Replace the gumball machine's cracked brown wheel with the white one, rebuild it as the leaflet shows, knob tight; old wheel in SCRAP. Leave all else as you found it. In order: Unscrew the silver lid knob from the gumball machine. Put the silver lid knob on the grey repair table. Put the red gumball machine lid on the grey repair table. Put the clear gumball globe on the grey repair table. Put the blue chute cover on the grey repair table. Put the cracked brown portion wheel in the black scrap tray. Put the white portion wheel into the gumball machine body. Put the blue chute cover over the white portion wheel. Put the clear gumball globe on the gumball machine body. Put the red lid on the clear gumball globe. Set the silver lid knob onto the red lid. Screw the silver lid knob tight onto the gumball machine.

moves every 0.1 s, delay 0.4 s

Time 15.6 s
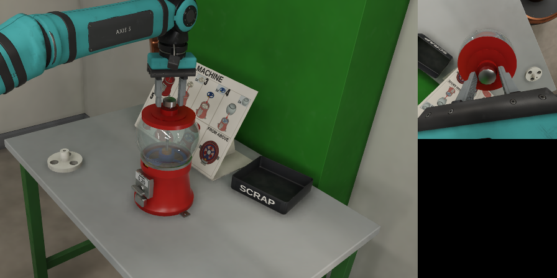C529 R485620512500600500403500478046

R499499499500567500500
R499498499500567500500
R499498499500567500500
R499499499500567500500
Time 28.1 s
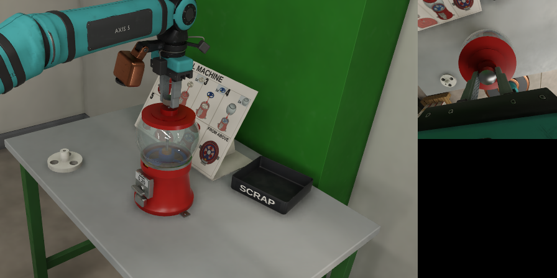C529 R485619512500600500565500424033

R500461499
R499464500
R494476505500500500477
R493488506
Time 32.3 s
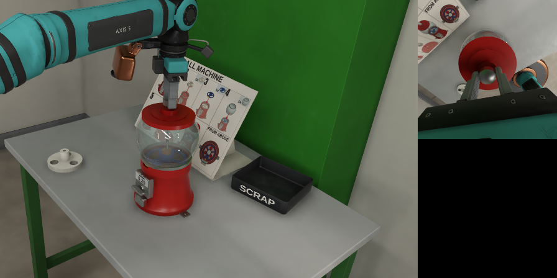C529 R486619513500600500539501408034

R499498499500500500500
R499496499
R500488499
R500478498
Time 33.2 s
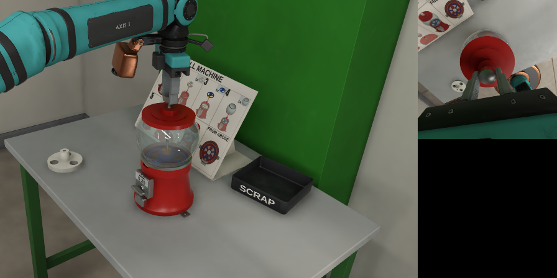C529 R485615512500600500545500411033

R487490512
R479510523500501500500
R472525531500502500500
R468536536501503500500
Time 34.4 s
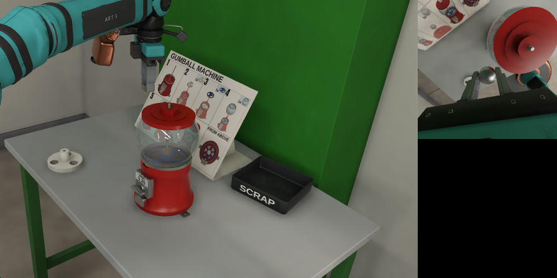C529 R468619532500600500541500409033

R486562514501503501500
R490563511501503500500
R493564507501503500500
R495564504
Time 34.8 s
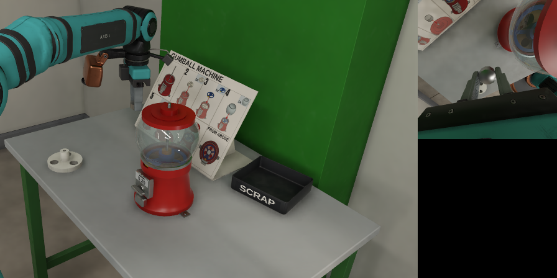C529 R460639541500600500537500407033

R497564501
R499559500500501500500
R500551499
R500538499
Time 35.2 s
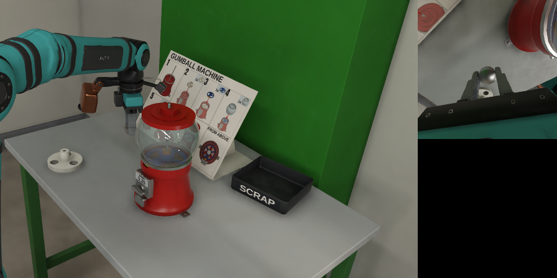C529 R456662546500600500534500406033

R499526498
R499513499
hold
R500500499
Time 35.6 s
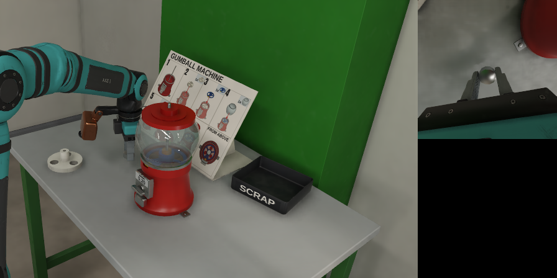C529 R455684547500600500532500405033

hold
hold
R500500499500500500527
hold
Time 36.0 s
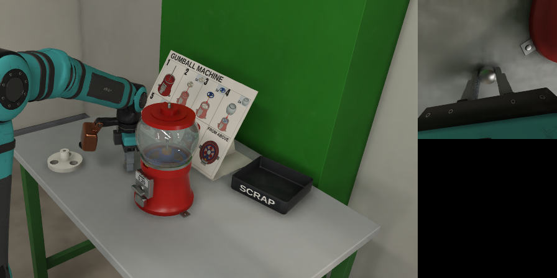C529 R455691547500600500532500405033

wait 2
R500492499
R500482499
R500467499
R500451498
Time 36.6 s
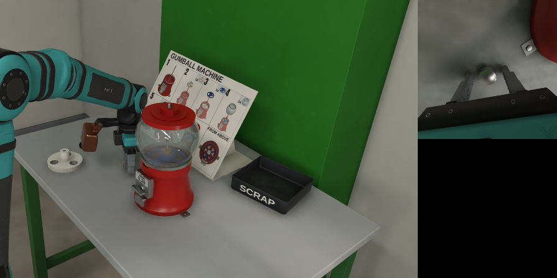C529 R455691547500600500532500405060

R501439497
R502433496
R503432495
R504432493
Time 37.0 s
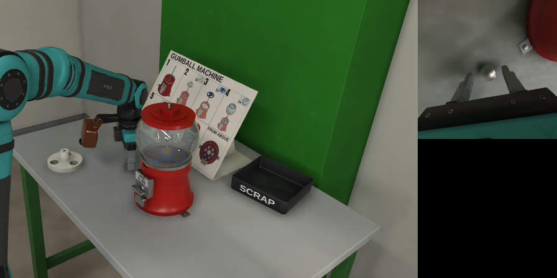C529 R455686547500600500532500405060

R507433491500500500505
R509433488
R512434485
R514436481
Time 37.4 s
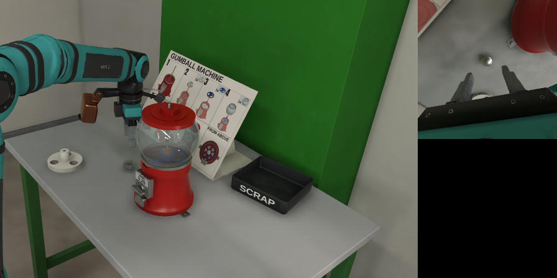C529 R456664546500600500532500405060

R518438478
R521441474
R525445469
R529450465
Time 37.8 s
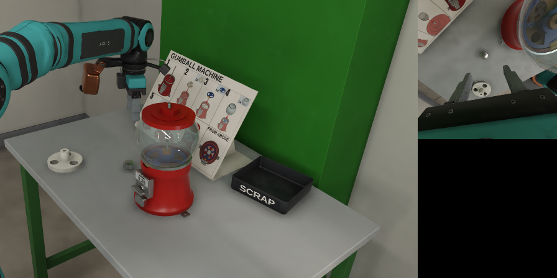C529 R459641543500600500532500405065

R533457460
R536465455
R536480455
R534499459
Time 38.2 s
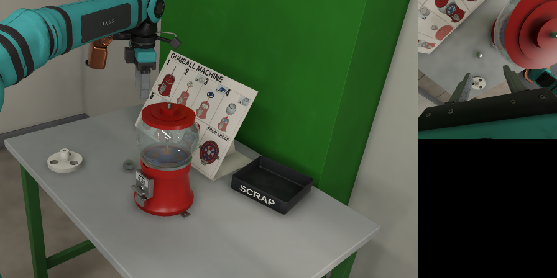C529 R466621534500600500532501405065

R526520469
R515537481
R506542491
R501536497
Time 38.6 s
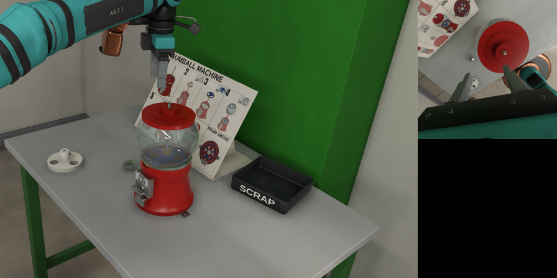C529 R478608520499600501532501405065

R500523499
R499511499
hold
hold
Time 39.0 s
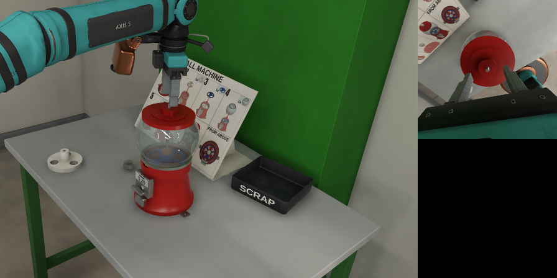C529 R485618512500600500532500405065

hold
R500499499500500500460
R500499499500500500460
R500499499500500500460
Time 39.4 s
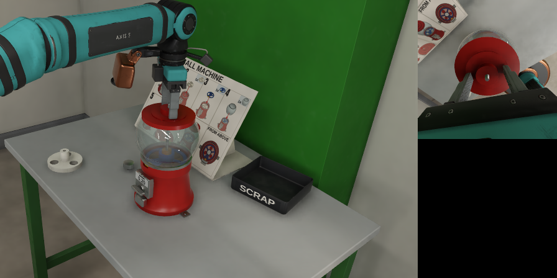C529 R485624512500600500532500405065

R499498499500500500460
R499497499
R499487499
R500474499
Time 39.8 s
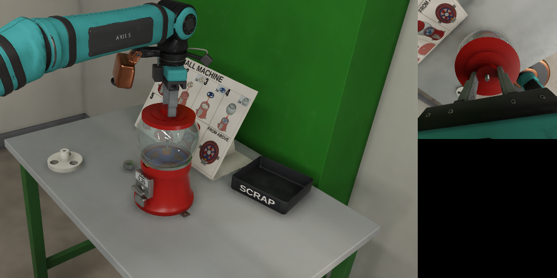C529 R486624512500600500532500405040

R500456499
R499443500
R494441507
R488450516
R480472531
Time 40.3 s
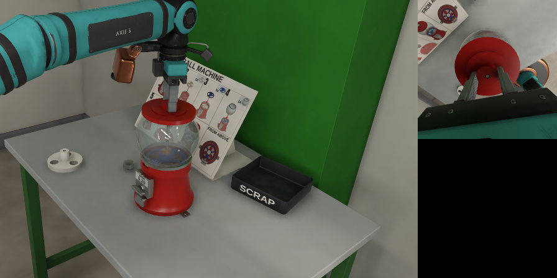C529 R486619512500600500532500405041

R473494543
R468515549
R467526550
R468534548
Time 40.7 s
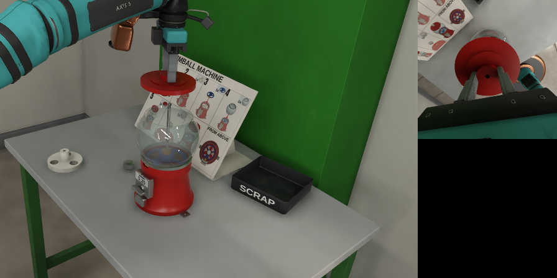C529 R483601516500600500532500405041

R470539546
R472543544
R473545542
R474546540
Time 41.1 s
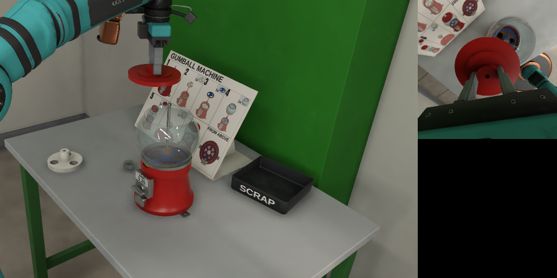C529 R472606533500600499532499405041

R475549538
R476550536
R477553535
R479555533
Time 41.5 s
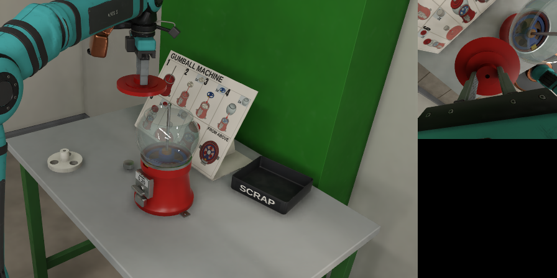C529 R463621549500600499532499405041

R480557530
R482559526
R484561523
R488562519
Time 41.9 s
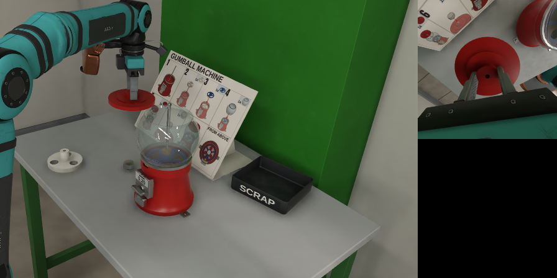C529 R454640562500600499532499405041

R490563515
R493559509501500500500
R496553505
R498540501
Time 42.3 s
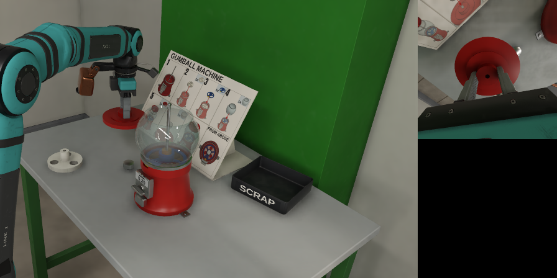C529 R448661572500600499532499405041

R499528500
R499514499
hold
hold
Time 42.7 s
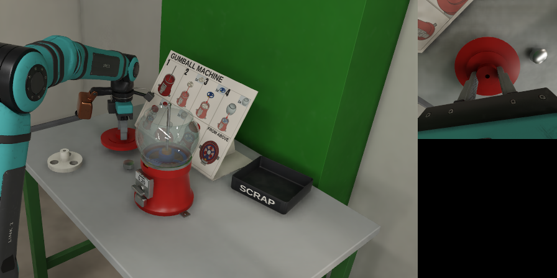C529 R446682576500600500532500405041

hold
hold
R500499499500500500525
hold
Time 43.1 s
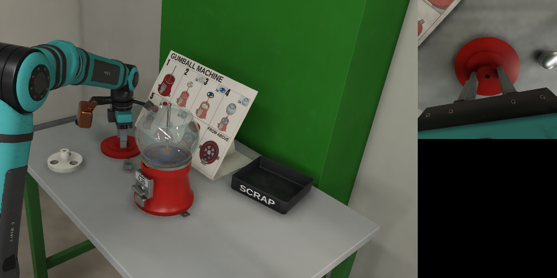C529 R445688576500600500532500405041

hold
hold
R500492499
R500481499
R502465496
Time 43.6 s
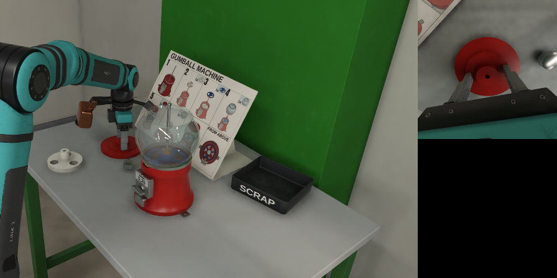C529 R445688576500600500532500405066

R504450490
R509440483
R514437476
R518439470
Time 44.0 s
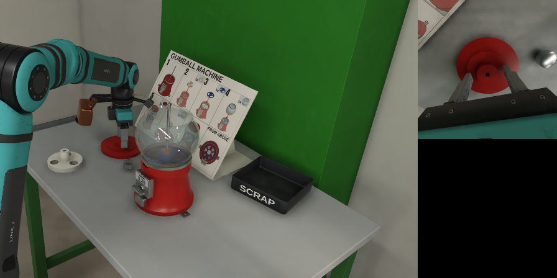C529 R445685576500600500532500405066

R520442466
R522443463500500500513
R523444461
R524446460
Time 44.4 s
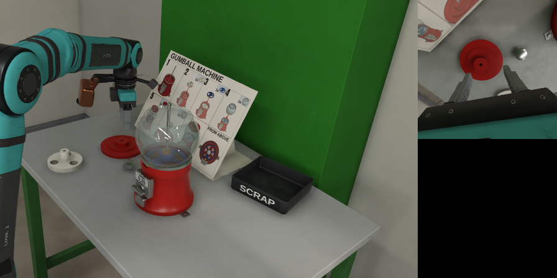C529 R449665570500600500532500405066

R524447459
R525448458
R525449457
R526451456
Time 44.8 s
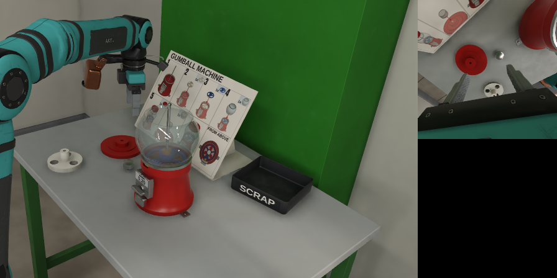C529 R457645557499600501532501405079

R527452455
R528454453
R529457452
R529464450
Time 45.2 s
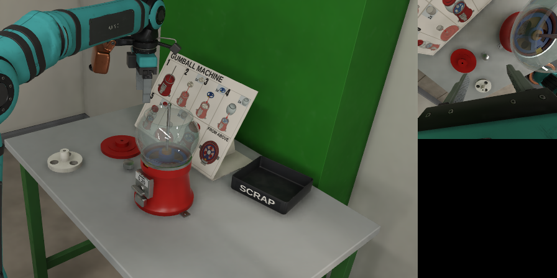C529 R466627543499600501532501405079

R529475451
R525495457
R519521468
R512542481
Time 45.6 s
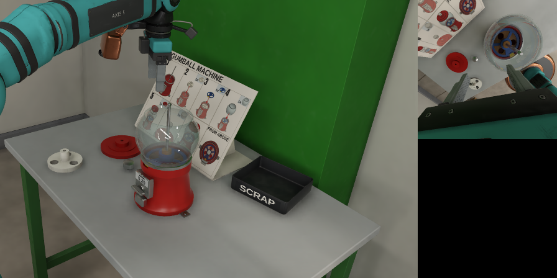C529 R476612527499600501532501405079

R505554491
R501551496
R499540499
R499524499
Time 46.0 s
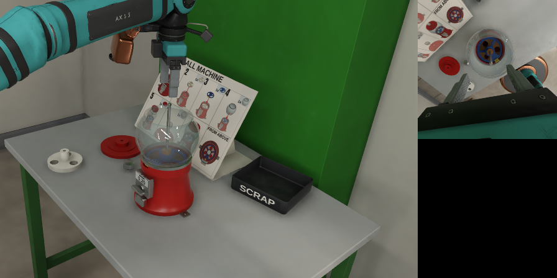C529 R485612514499600501532501405079

R499511499
hold
hold
hold
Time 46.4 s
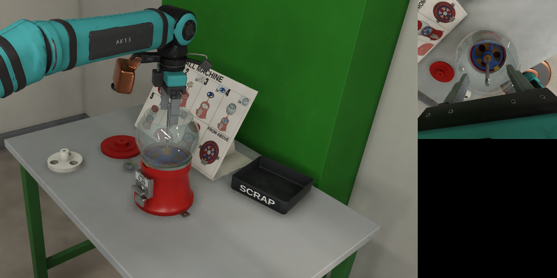C529 R485629513500600500532500405079

R500499499500500500532
R500500499
hold
hold
hold
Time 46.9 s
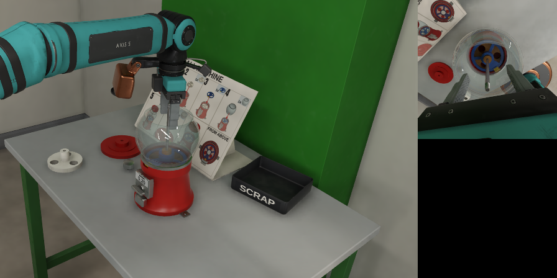C529 R485631513500600500532500405079

R499498499
R499489499
R499476499
R500456499
R500442499
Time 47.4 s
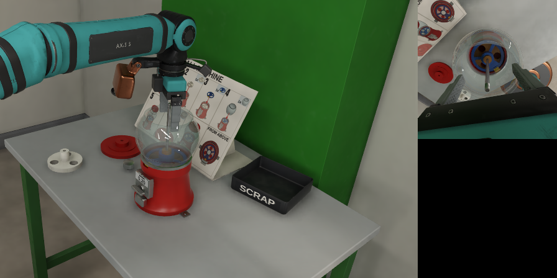C529 R486631513500600500532500405101

R500434499
R499431498
R499431498
R500432498
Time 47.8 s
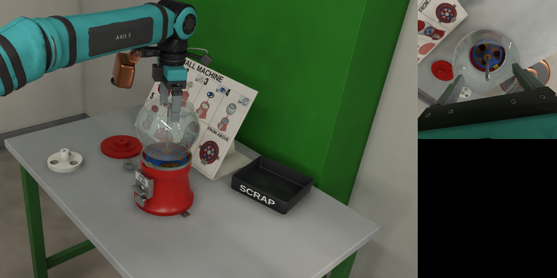C529 R486622513500600500532500405101

R504438494
R511448487500501499500
R522469475500503499500
R532490464500504500500
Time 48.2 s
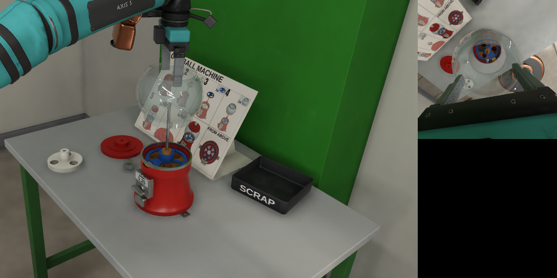C529 R485598512500600500532500405101

R539511457501505500500
R540524455501505500500
R537535457500505499500
R534542460499505499500
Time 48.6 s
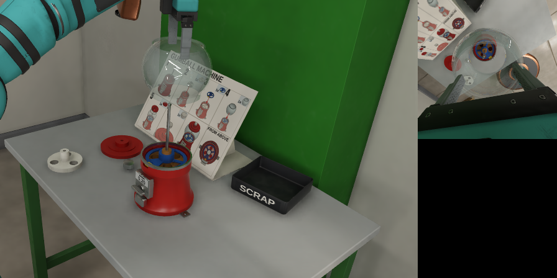C529 R490582507500600500530500405101

R531548465499505500500
R528552468500505500500
R525556472500505500500
R522559475500505499500
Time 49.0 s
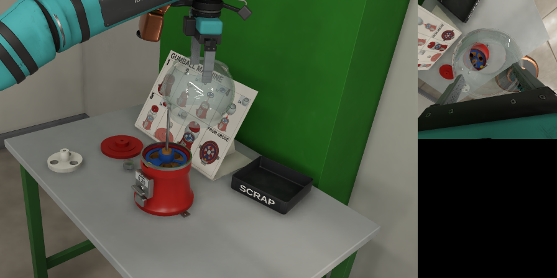C529 R504591493500600501525501403101

R518562479499505499500
R515563482499505500500
R511565486500505500500
R509566489500505500500
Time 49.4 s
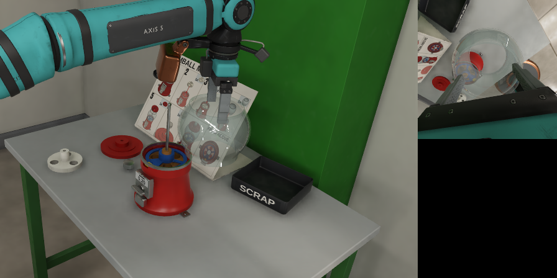C529 R515610482500600501519501402101

R506566492500505500500
R504564494500505500500
R502559496500504500500
R501552497500503500500
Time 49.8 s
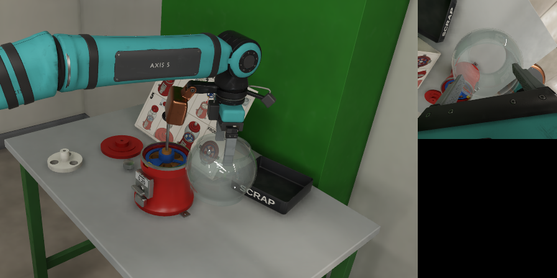C529 R520633476500600500513500401101

R500540498
R499528499
R498514499
hold
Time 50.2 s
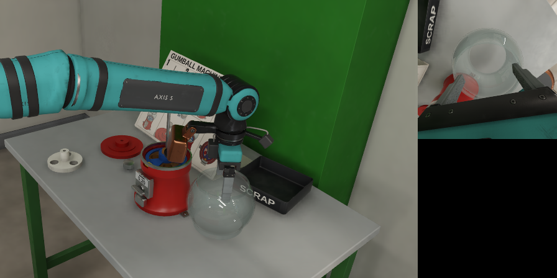C529 R522656475500600501507500400101

hold
hold
hold
hold
